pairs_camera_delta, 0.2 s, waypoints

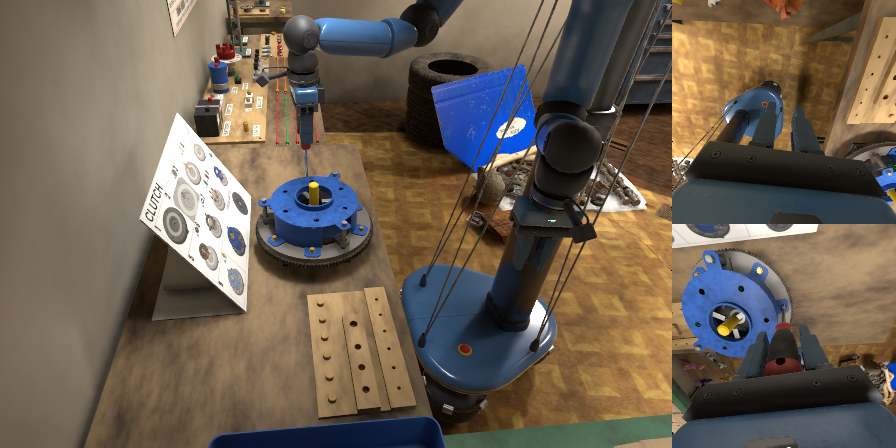R -74 -215 1064, -1 78 63, -22 -62 76, 43. L 339 64 791, -2 79 61, -100 -5 2, 24. Base. Camera 742, 1 -78 -63

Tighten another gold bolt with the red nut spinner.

R: position x=+0 y=+0 z=+0 rotation rx=+0.1 ry=-4.7 rz=-3.8 grip=-40 | L: position x=+0 y=+0 z=+0 | base forward=+0 left=+0 turn_left=+0.0
